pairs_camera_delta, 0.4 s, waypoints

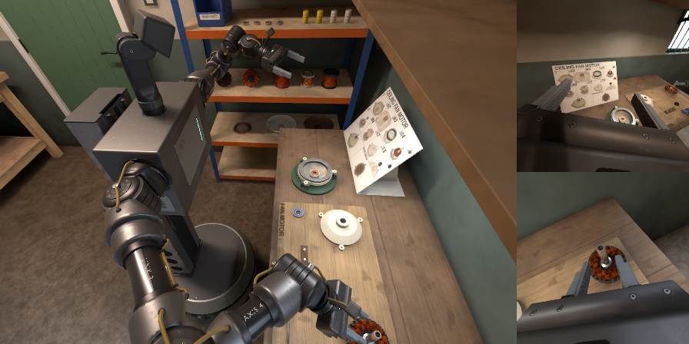R 247 373 586, 74 62 25, -37 69 -62, 45. L 144 -414 959, 86 48 -20, -51 72 -47, 110. Base. Camera 1628, -4 -68 -73

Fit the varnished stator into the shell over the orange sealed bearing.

R: position x=+40 y=+30 z=+8 | base forward=+0 left=+0 turn_left=+0.0
